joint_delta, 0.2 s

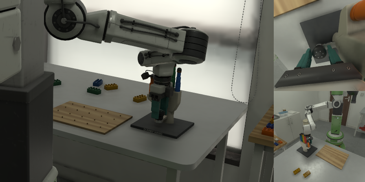R joints 77 81 -112 108 74 -72 150, 757 -249 70, 0 0 -100, 91 -42 0, 54. Torso joints 415. Base. Camera -856 -366 651, 95 12 -29, 15 -99 6

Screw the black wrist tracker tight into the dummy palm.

R503510508511509494503500 B500500500
